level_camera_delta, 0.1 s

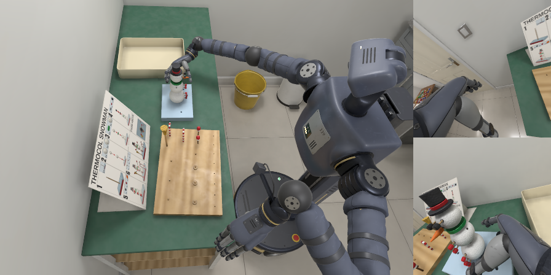R -69 974 969, 5 52 -85, -100 0 -6, 96, tips 15 -12 123, 24 104 125, 6 106 125, -10 40 66, -21 39 60. L 138 741 170, 0 100 0, 88 0 48, 96, tips 15 12 123, 21 -106 124, 4 -106 125, -13 -107 122, -28 -104 102. Base. Camera 1090, 6 84 54, 100 -7 0

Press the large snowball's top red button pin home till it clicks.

R501510484t500500500i500502499m500500500r500500500l500500500 L500500500 B500500500
